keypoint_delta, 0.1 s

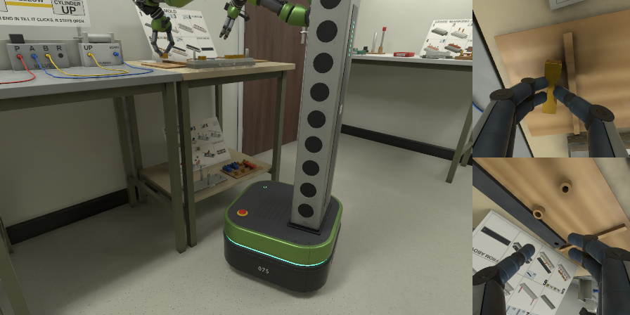R -61 -18 1558, -42 87 26, 0 29 -96, 45, tips 0 -31 146, 12 30 147, -12 31 147. L -335 66 1403, -2 100 -1, 89 2 46, 5, tips 0 11 145, 12 -11 146, -12 -11 146. Base. Camera 974, 0 39 92, 100 -1 0

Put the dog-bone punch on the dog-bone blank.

R500500500500499504500501496i500500500m500501500 L500488499496500498504500503t500481491i500516493m500516493
